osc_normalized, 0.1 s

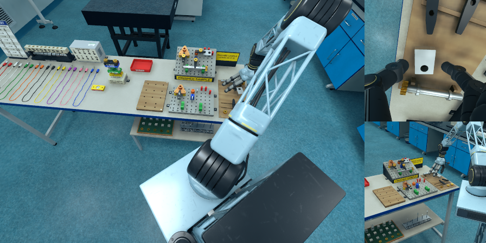R 426 -618 54, 2 4 -100, 45 89 5, 63, tips 0 -44 176, 30 124 157, 0 42 178, -30 125 157. Camera -3 165 876, 44 -29 -85, -55 -83 0

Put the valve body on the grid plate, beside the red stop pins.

[0.007, -0.001, -0.029, 0.000, 0.000, 0.000, 0.26, 0.000, 0.017, 0.000, 0.000, 0.000, 0.000, 0.000, -0.017, 0.000, 0.000, 0.000, 0.000]
